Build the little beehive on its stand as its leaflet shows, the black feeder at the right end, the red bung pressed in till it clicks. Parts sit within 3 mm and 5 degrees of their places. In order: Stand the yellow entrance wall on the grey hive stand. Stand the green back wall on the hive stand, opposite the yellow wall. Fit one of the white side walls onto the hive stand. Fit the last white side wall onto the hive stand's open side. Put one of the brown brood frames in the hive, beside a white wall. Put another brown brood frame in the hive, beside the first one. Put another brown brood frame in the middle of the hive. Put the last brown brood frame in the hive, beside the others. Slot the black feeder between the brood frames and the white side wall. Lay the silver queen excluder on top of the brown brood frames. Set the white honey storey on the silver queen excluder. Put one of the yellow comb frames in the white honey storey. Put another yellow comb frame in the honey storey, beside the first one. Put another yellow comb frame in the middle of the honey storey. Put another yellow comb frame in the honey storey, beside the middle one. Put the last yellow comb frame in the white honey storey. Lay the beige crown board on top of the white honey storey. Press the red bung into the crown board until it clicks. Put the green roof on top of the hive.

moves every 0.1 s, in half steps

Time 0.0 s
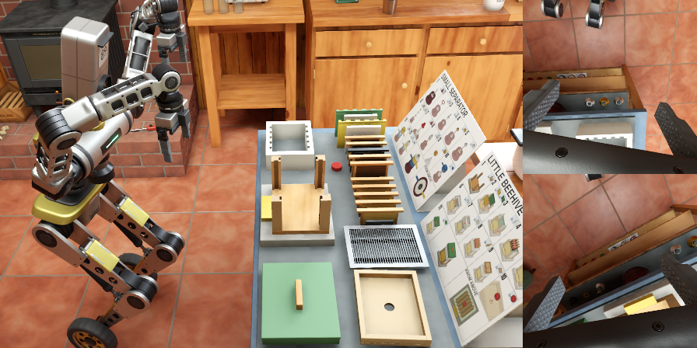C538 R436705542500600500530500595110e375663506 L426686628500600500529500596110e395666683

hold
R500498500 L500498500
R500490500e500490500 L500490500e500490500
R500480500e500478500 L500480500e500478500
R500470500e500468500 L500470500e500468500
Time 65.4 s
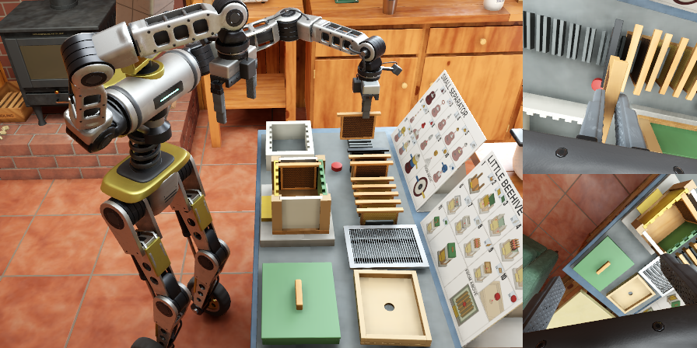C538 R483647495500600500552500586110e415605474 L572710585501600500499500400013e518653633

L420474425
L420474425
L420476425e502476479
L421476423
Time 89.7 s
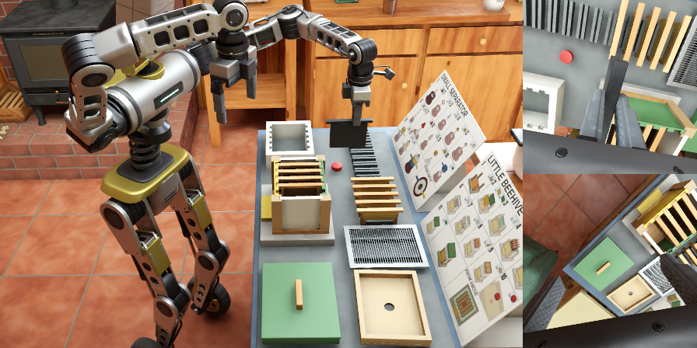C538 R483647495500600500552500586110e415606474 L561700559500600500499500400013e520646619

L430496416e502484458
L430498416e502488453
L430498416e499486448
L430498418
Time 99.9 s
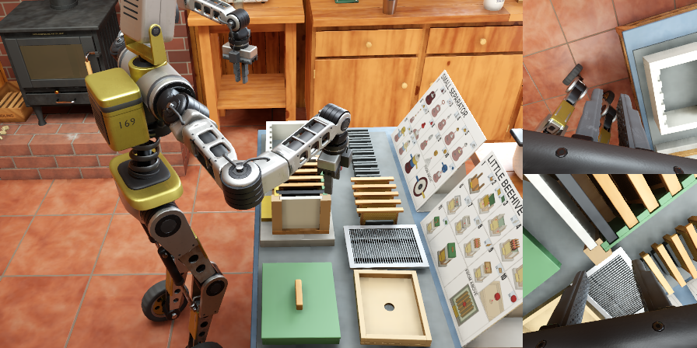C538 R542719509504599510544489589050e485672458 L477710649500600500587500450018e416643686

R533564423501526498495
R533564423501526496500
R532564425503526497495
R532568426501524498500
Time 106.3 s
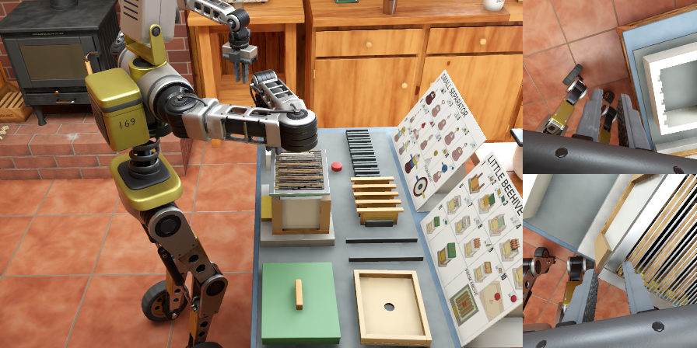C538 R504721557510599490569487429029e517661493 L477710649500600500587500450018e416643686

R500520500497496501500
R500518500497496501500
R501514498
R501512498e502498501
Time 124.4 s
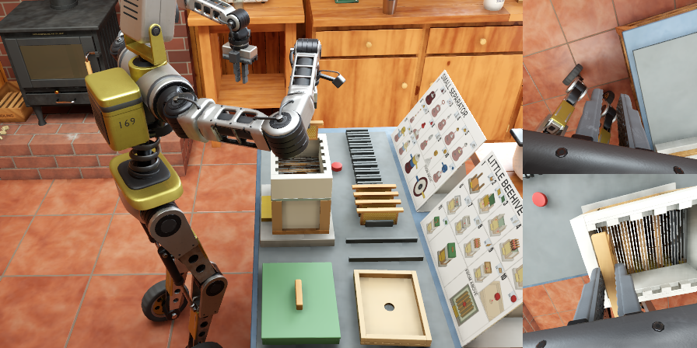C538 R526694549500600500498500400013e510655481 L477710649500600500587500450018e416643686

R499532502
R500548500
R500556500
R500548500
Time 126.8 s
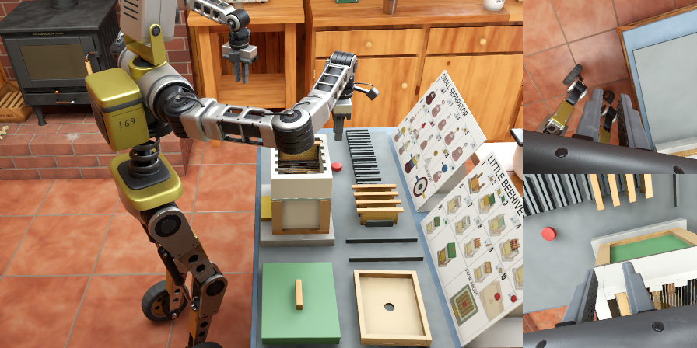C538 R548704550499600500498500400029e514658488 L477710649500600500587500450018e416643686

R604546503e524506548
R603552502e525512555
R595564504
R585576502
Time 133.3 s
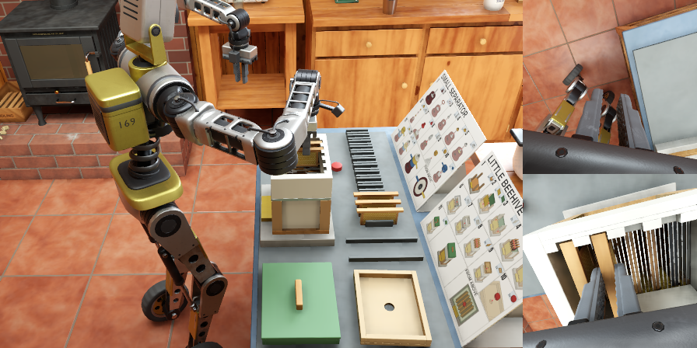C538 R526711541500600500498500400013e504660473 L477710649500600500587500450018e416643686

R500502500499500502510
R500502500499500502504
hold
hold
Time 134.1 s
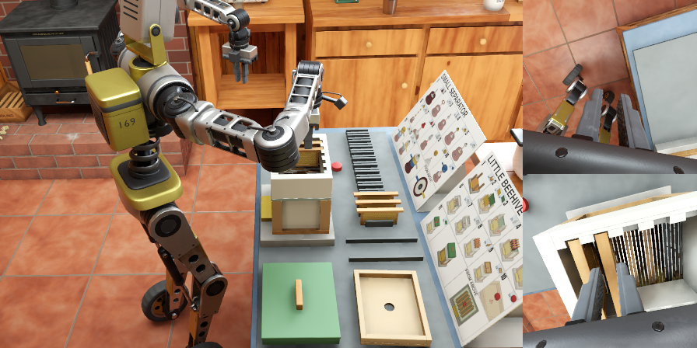C538 R527705541500600500498500400017e505659474 L477710649500600500587500450018e416643686

R570464502500500500513
R594500503
R605528501
R608540500
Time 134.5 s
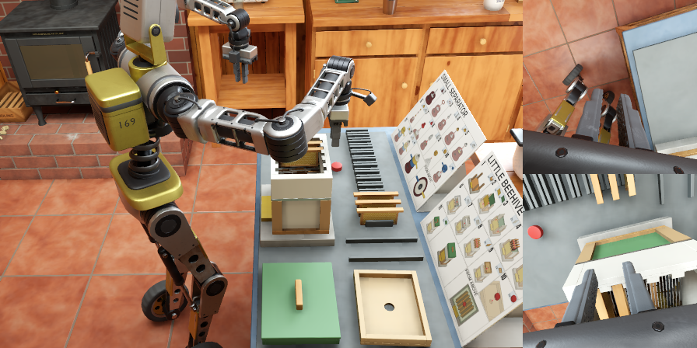C538 R548704542499600500498500400030e510658480 L477710649500600500587500450018e416643686

R607544502
R605548501
R599556501
R590568502e526514558
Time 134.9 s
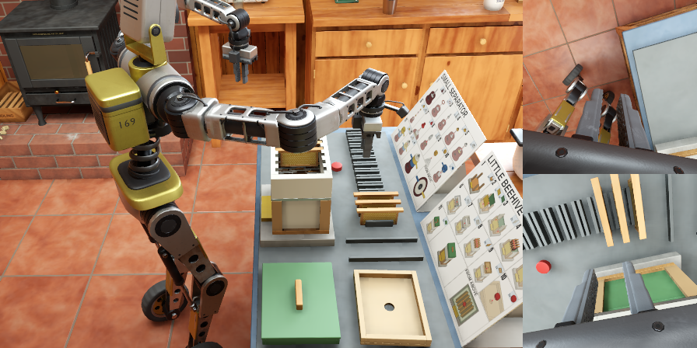C538 R570715542499600500498500400030e517660492 L477710649500600500587500450018e416643686

R579582502
R566594501500500496500
R549602500
R532602500
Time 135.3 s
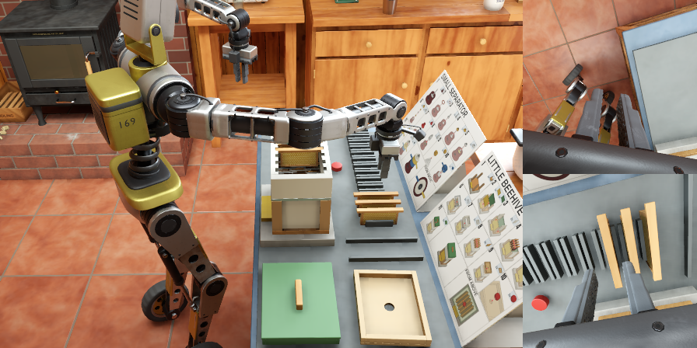C538 R582735542499600500498500400030e521667504 L477710649500600500587500450018e416643686

R517588500
R508566501
R504538501
R500516500
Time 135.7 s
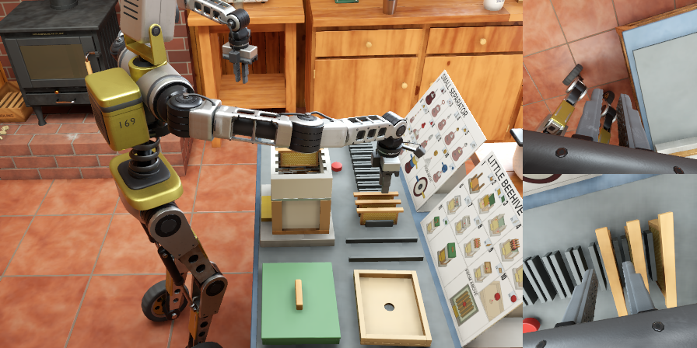C538 R584747542500600500498500400030e522674510 L477710649500600500587500450018e416643686

hold
hold
hold
R500518500
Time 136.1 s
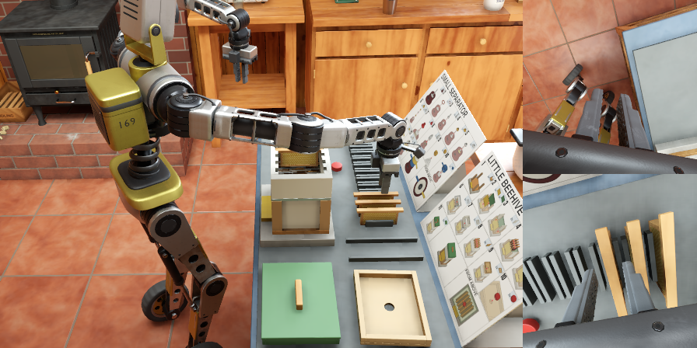C538 R584747542500600500498500400030e522674510 L477710649500600500587500450018e416643686

R498534499
R498536499
R500524500
R500512500
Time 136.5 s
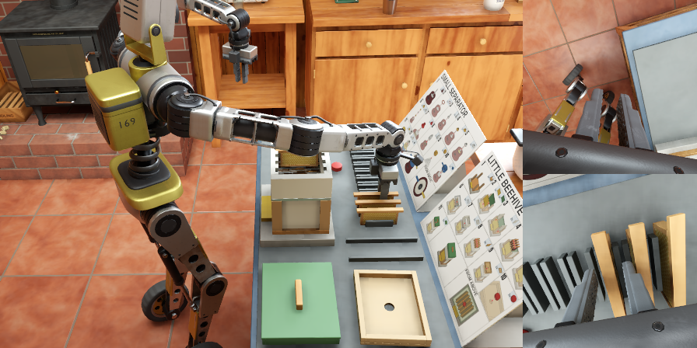C538 R584754542500600500498500400030e522678511 L477710649500600500587500450018e416643686

hold
hold
R500500500500500500470
hold
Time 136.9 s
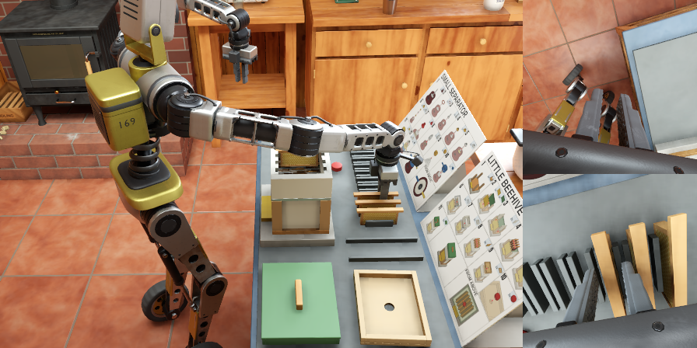C538 R584754542500600500498500400014e522678511 L477710649500600500587500450018e416643686

hold
hold
R500498500
R500480500
R500456500
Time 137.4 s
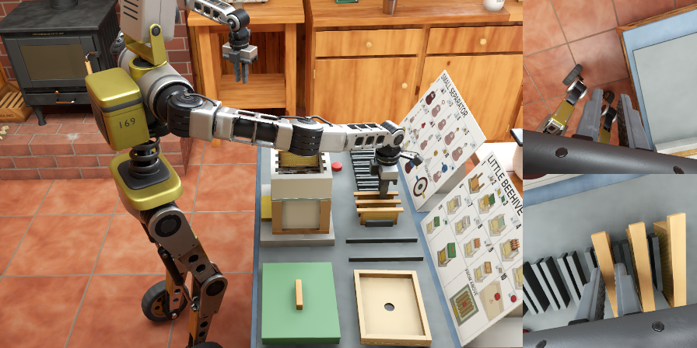C538 R584753542500600500498500400013e522677511 L477710649500600500587500450018e416643686

R500428500
R500408500
R501396498
R498392499
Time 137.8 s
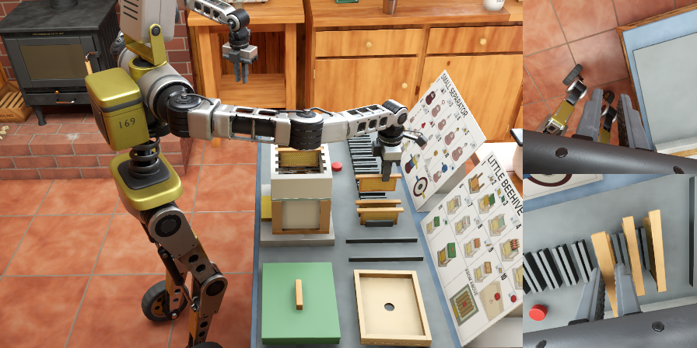C538 R584734542501600500498500400013e522669506 L477710649500600500587500450018e416643686

R494390500
R487392499
R475396497
R462400493e484452465
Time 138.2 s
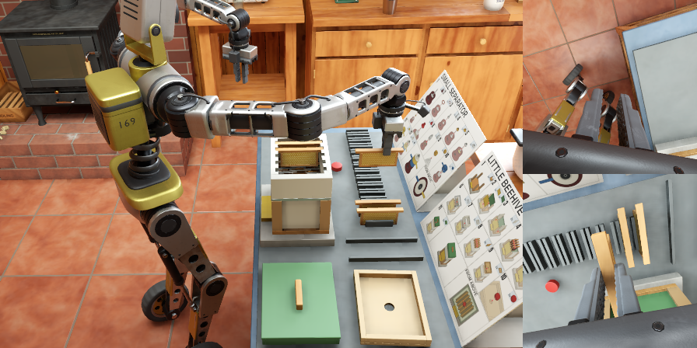C538 R581711542501600500498500400013e520659502 L477710649500600500587500450018e416643686

R442410490
R425424487
R413442487
R403456485
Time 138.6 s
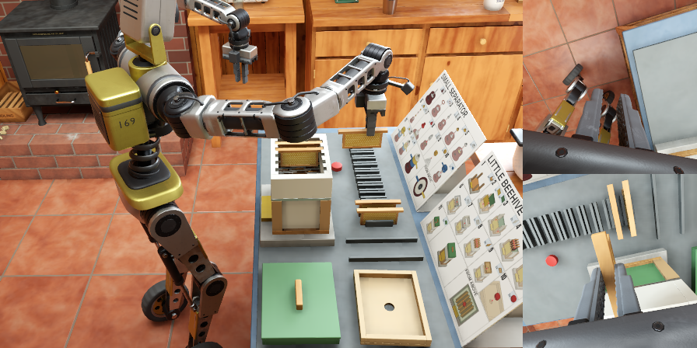C538 R566694539501600500498500400013e515653490 L477710649500600500587500450018e416643686

R396468484
R394476485
R392480485
R393486483
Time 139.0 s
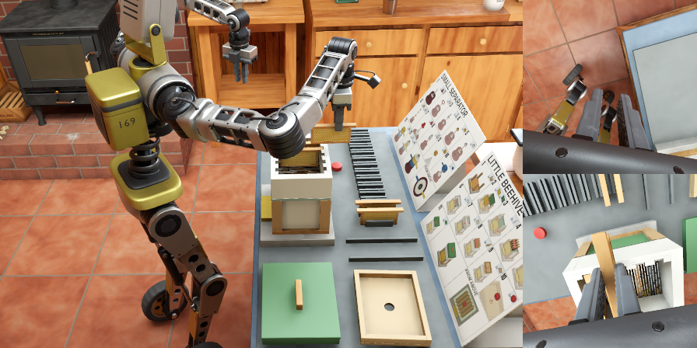C538 R546688536501600500498500400013e507654477 L477710649500600500587500450018e416643686

R401500484
R416518488
R448532494
R479536498
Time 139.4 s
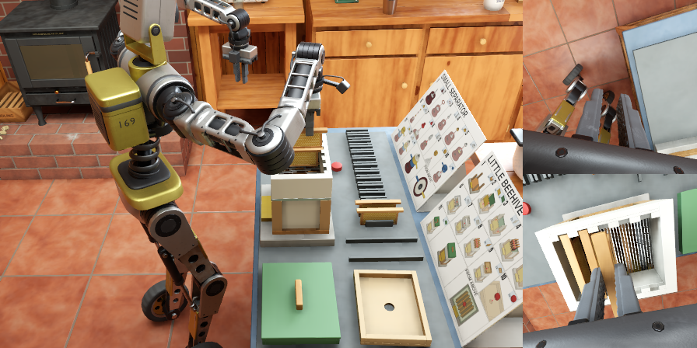C538 R526690533501600500498500400013e501658470 L477710649500600500587500450018e416643686

R496524500
hold
hold
hold
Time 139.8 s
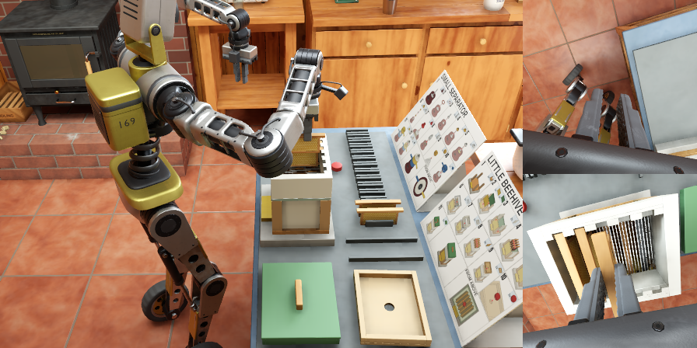C538 R526693533500600500498500400013e500659469 L477710649500600500587500450018e416643686

R499516502
R499534502
R499550502
R500556500
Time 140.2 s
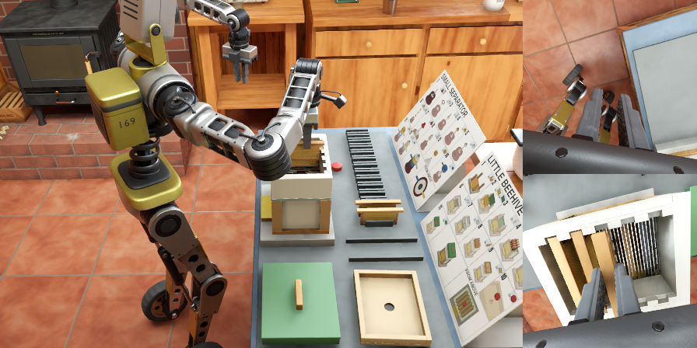C538 R525701534500600500498500400013e500660468 L477710649500600500587500450018e416643686

R500548500
R500534500
R500524500
R500518500
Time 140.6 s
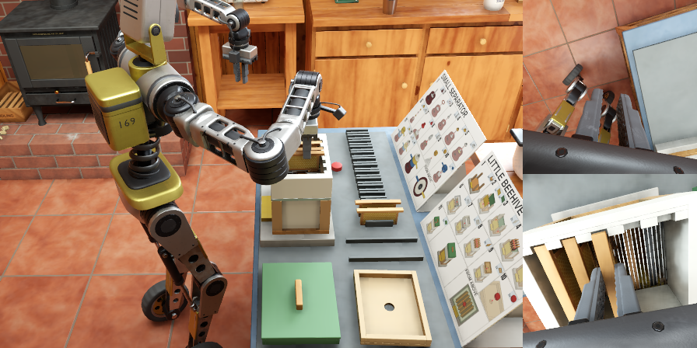C538 R526708533500600500498500400013e499662467 L477710649500600500587500450018e416643686

R500516500
R500512500
R500508500
hold
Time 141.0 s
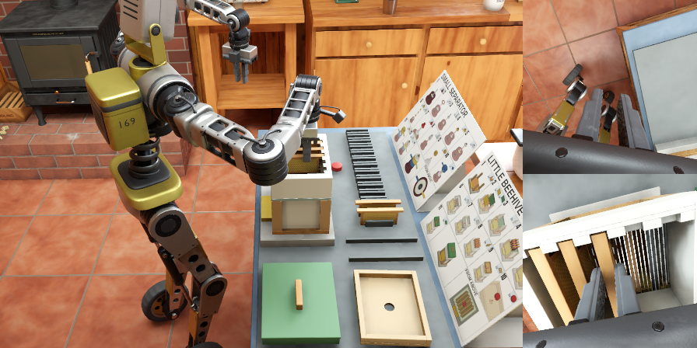C538 R525711534501600500498500400013e499663467 L477710649500600500587500450018e416643686

hold
R500502500500500500510
R500502500500500500504
hold
hold
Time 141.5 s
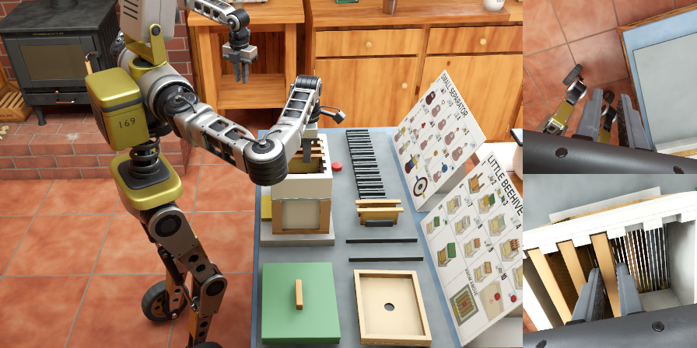C538 R525711534500600500498500400017e499663467 L477710649500600500587500450018e416643686

R500490500
R500476500
R511462511
R527454528e529472531
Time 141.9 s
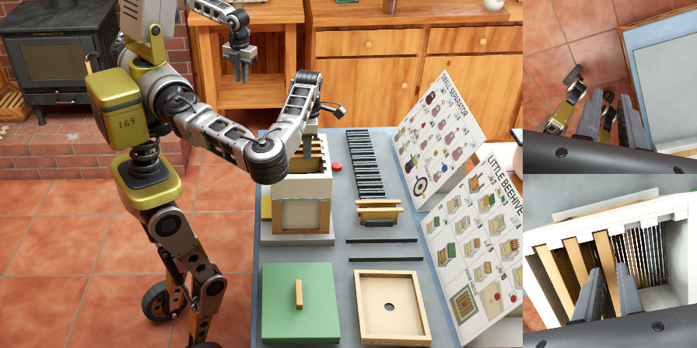C538 R526706534500600500498500400017e500662468 L477710649500600500587500450018e416643686

R541454542
R544456546
R538464539
R527474528
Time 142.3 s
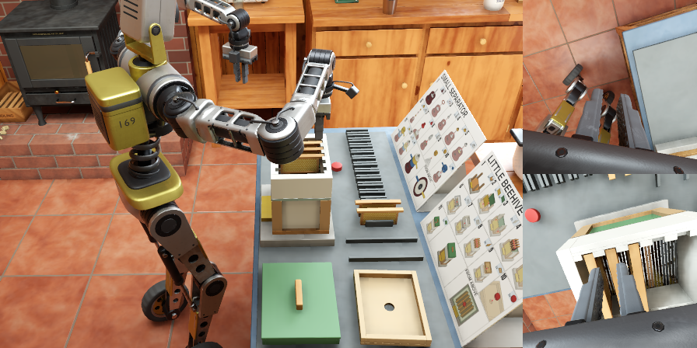C538 R535697543500600500498500400017e508656478 L477710649500600500587500450018e416643686

R517486517
hold
hold
hold
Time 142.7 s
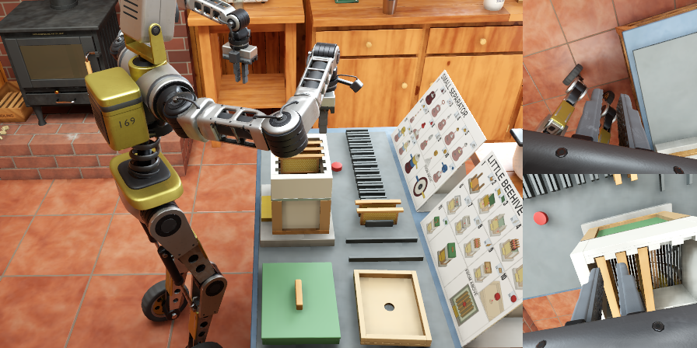C538 R537695545500600500498500400017e509654481 L477710649500600500587500450018e416643686

hold
B500500499
B500500489
B500500471
R501500496 B500500455
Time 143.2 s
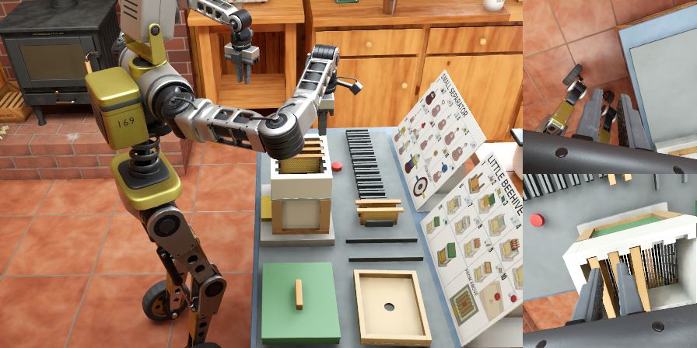C538 R536695541500600500494500400017e506654477 L480710647500600500585500447018e421643686

R500500496 L501500496 B500500447
B500500449
B500500460
B500500479
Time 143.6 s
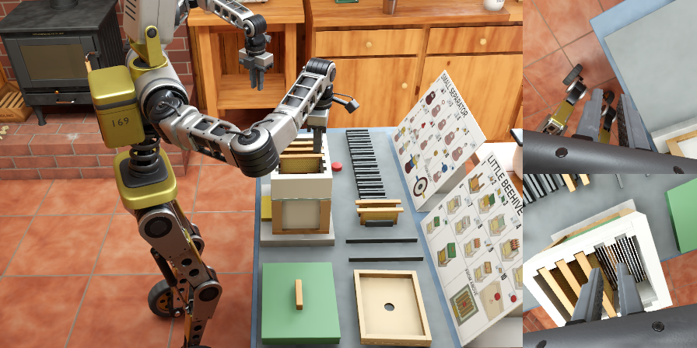C538 R531695522500600500480500402017e492655463 L492710635500600500576500435018e439643683

R501500503
L499500504
hold
R500500500
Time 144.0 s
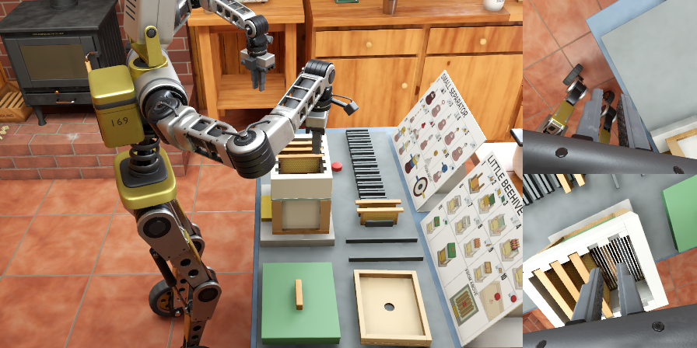C538 R531695521500600500479500402017e491654463 L492710635500600500576500435018e439643683

hold
hold
R506492502500488500500
R512486503500472500503
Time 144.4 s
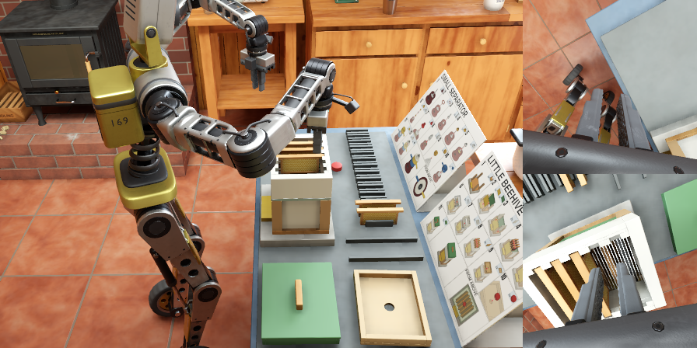C538 R532694522500600500485500401017e492654463 L492710635500600500576500434018e439643683

R521496506500452500500
R529510509500436500500
R533518509500428500500
R535520510500424500500
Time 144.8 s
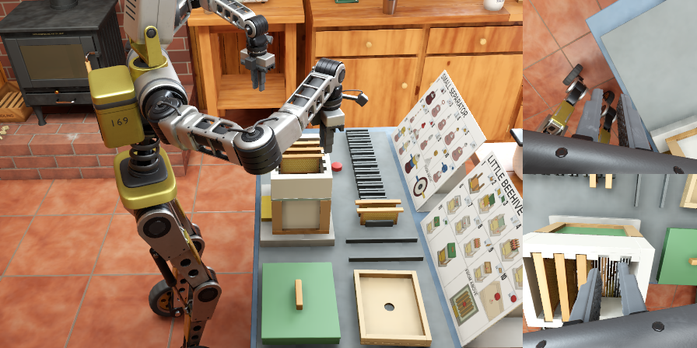C538 R537696523500600500525500403020e495655466 L492710635500600500576500435018e439643683

R535520510500422500500
R535520510500422500500e516500519
R535520510500422500500e514498519
R533518509501422498503
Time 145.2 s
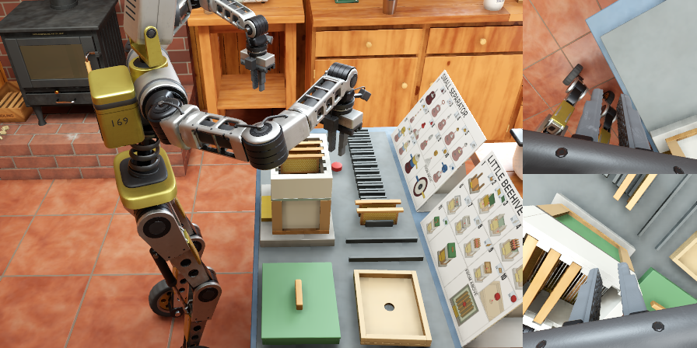C538 R545701525500600500579500439020e499655471 L492710635500600500576500435018e439643683

R533520509500422500500
R535520510500422500500
R534520512500422500500
R534520512501422498500
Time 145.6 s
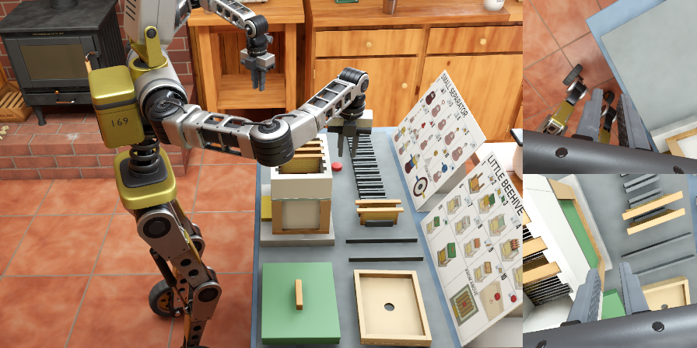C538 R553705528500600500600500492023e502657476 L492710635500600500576500435018e439643683

R535522510501422498500
R534524507500422500503
R533526509500422500500
R534530512500422500500e518506531
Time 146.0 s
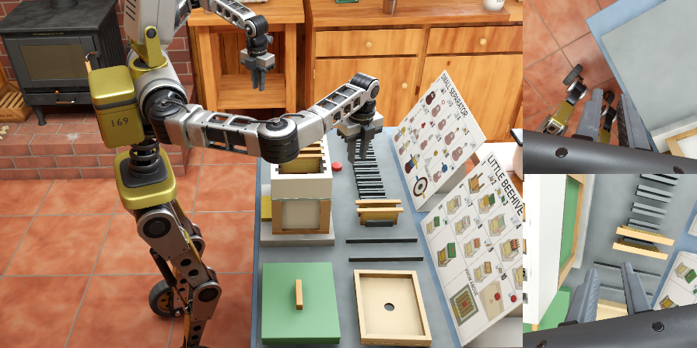C538 R560710529500600500588500548026e506659481 L492710635500600500576500435018e439643683

R535534510500422500500e514504529
R535538510500422500503e512514529
R533546509500424500500e515522532
R535554510501424498500
